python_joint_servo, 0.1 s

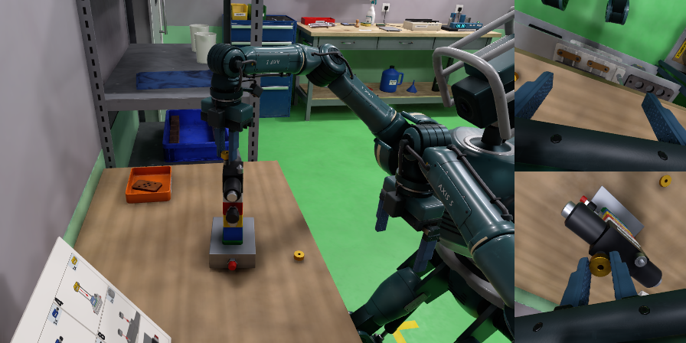R joints 134 20 -132 57 -44 96 166, 549 -218 261, 0 0 -100, -61 79 0, 24. L joints 105 32 -68 124 118 -106 98, 290 94 188, 0 0 -100, 0 100 0, 110. Torso joints 252. Base. Camera 734 556 646, -28 -83 -48, -95 30 3
right.servo_j([2.347, 0.355, -2.309, 0.999, -0.773, 1.677, 2.895])
right.gripper.move(0.024)
left.servo_j([1.824, 0.564, -1.192, 2.160, 2.053, -1.857, 1.709])
left.gripper.move(0.110)
torso.move(0.252)
base.move(0.000, 0.000, 0.000)

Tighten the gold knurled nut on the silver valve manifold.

right.servo_j([2.345, 0.356, -2.306, 0.998, -0.775, 1.678, 2.878])
right.gripper.move(0.039)
